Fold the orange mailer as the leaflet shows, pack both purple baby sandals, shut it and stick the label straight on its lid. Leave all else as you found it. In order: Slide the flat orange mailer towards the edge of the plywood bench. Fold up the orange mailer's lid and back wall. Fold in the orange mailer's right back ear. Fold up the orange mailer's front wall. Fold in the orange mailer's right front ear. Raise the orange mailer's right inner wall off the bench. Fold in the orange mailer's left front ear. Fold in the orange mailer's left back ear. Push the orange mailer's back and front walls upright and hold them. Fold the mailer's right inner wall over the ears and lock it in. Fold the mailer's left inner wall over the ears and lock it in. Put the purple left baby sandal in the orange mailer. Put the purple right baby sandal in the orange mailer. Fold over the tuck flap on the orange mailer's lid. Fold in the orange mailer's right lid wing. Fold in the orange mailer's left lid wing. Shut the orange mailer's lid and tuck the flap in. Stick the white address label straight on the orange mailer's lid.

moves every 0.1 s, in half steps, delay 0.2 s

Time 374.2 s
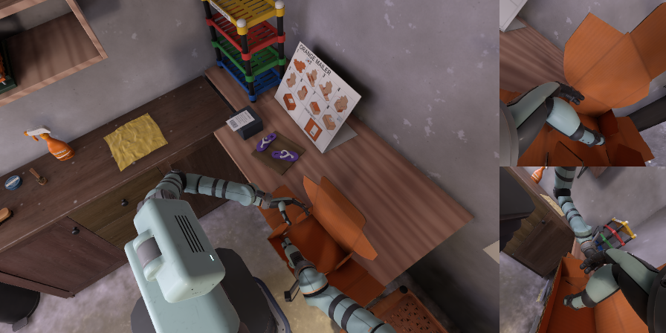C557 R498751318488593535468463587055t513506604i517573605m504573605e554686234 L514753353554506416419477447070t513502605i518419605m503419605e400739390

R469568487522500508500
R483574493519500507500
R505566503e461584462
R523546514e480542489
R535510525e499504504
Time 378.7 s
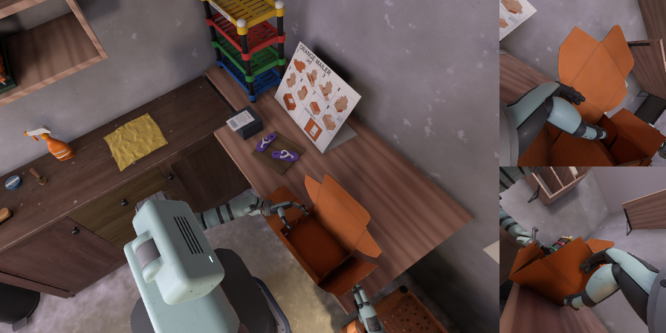C557 R550754292478562575483422560055t513506604i517573605m504573605e528723191 L514758352556497417419519445060t520496605i518424606m504421605e402761352

R469494580465468484500 Lt493503500i500497500
R468506576462472480500 Lt493503499
R470518562461482476500 Lt493503499i500499499
R475530543461492474500 Lt493499500i500501500m500501500
R484538525459498473500i500503500 Lt493500500
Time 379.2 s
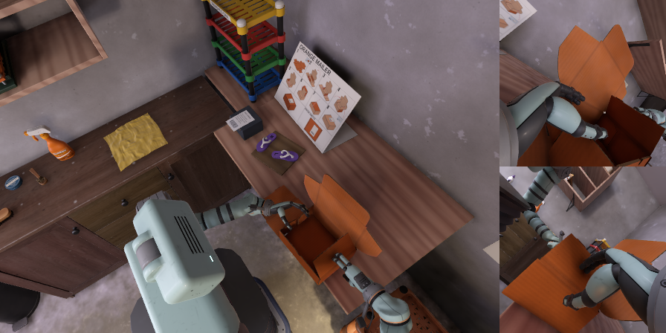C557 R542753311471585544453447571054t513506604i518571605m504574605e545711212 L514758352556497417419519445064t520497605i518422606m504420606e402761352

R492542514456500469500i500501500e528456556 Lt493501500i500500501
R497542505458500471500m499500501 Lt493503500i500499500
R504540499465502475500i499499500 Lt493503499
R509536492477502484500
R511534484488500492500m500499501 Lt493498500i500502500m499502500
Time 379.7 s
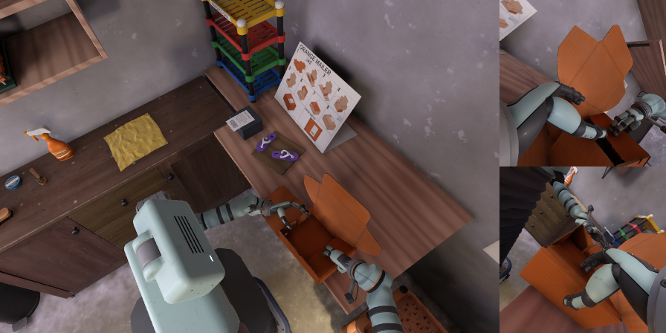C557 R539764315492599511443487581056t513506604i518574605m504574605e551702224 L513758351556497417419519445064t520497606i518422606m504420606e402761352

R509524482 Lt493499500
R504510489 Lt493501500i500501500m499501500
Rm500498500 Li500499500
Ri500498500 Lt493503500m499500500
Li500498500
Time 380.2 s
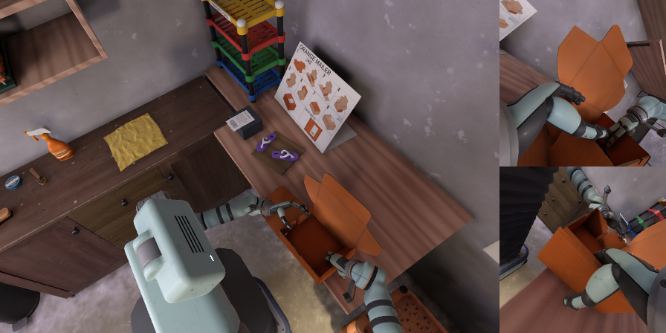C557 R542771312500600500443500582056t513506604i517574605m503574606e552701227 L513758351556497417419519445062t520496605i518423606m504420606e402761352

Rt500505500i500499500m500500499 Lt492503500
hold
Rt500505500 Lt493498500i500502500m500502500
Rt500505500i501500500 Lt493493500i500505500m500503500
Lt493489500i500508500m500504500
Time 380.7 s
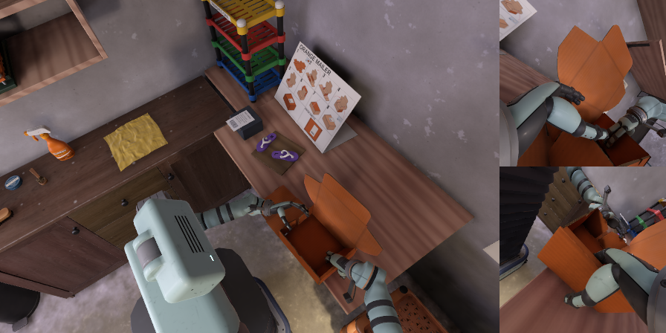C557 R542771312500600500443500582052t513509604i517573605m503574605e552701227 L514758352556497417419519445066t520499606i518421606m504420605e402761352

Rt500504500 Lt493492500i500505500
Rt499504500 Lt493498500i500501500m499502500
Ri500499500 Lt493504500i500497500m499500500
Rt500503500 Lt493506500i500495500m499499500
Rt500503500 Lt493506499
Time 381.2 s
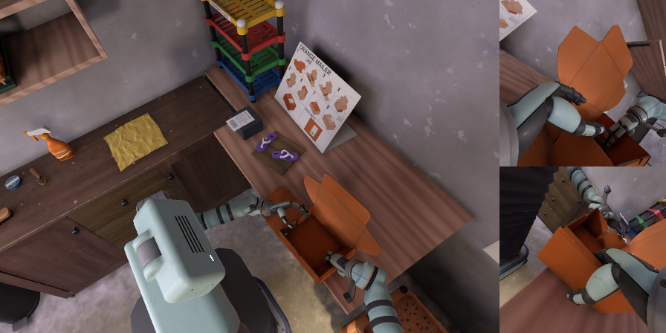C557 R542771312500600500443500582047t513514604i518574605m503575605e552701227 L513758351556497417419519445054t520491606i518427606m504422605e402761352

Rt500503500 Lt493506499i500496500m499499500
Rt500503500
Rt500503500 Lt493506499
Rt500503500 Lt493506499
Li500499499m499500500
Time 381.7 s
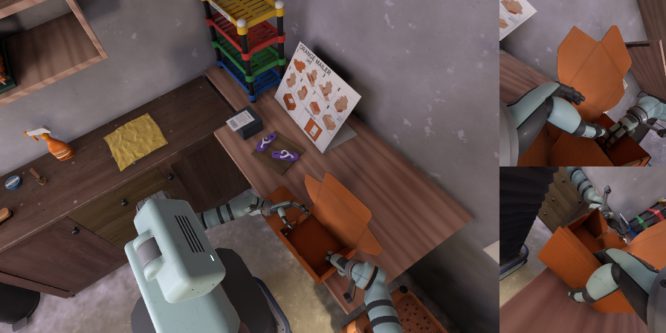C557 R542771312500600500443500582043t513518605i518574605m503574605e552701227 L514758352556497417419519445061t520494606i518421606m504420605e402761352

Rt500503500 Lt493506499
hold
Rt500503500
Rt500503500
Rt500503500
Rt500503500
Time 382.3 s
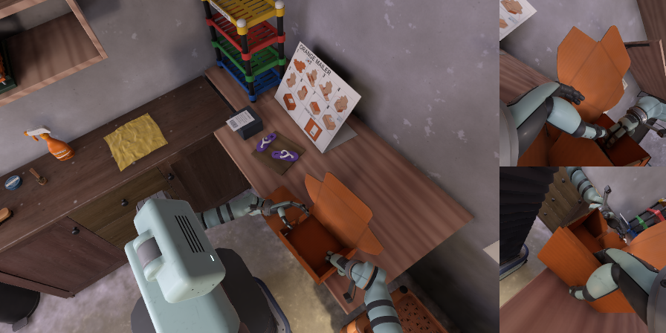C557 R542771312500600500443500582039t513522605i518574605m503574605e552701227 L514758352556497417419519445063t520495605i518420605m504420605e402761352

hold
Rt500502500
hold
Rt500503500
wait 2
Rt499503500
hold
